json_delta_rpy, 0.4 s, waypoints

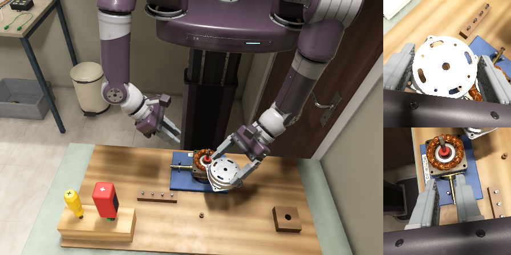R 354 -140 199, 2 67 -74, 100 -3 -1, 25. L 438 8 177, 36 -61 -71, -86 -51 0, 82. Base. Camera 867 -122 800, -68 4 -73, -2 100 7

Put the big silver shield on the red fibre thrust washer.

{"right": {"position": {"x": -0.5, "y": 0.0, "z": 0.3}, "rotation": {"roll": -0.6, "pitch": 0.1, "yaw": -0.1}}, "left": {"position": {"x": -63.9, "y": -31.0, "z": 59.6}, "rotation": {"roll": -0.3, "pitch": 0.0, "yaw": -11.6}, "grip": 0.77}, "base": {"forward": 0.1, "left": 0.5, "turn_left": 0.0}}
